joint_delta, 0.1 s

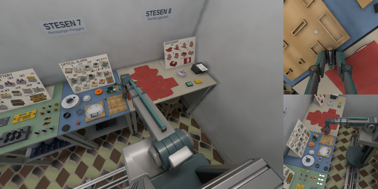R joints -6 81 62 52 10 -81 -47, 611 103 25, -1 18 -98, 78 -61 -12, 22. Torso joints 630. Base. Camera 24 144 830, 55 -21 -81, -35 -94 0

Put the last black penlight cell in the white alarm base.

R500499500500500501500484 B500500500
